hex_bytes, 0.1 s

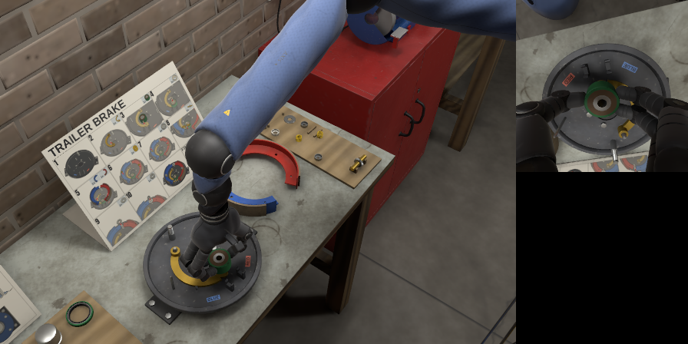R -100 1060 676, -1 100 0, -80 -1 -60, 41, tips 0 -34 160, 15 29 161, -15 30 161. Base. Camera 1140, -1 74 67, 100 1 0

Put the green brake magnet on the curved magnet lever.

7FB803820800800800D34800800800800800800800800800800800800
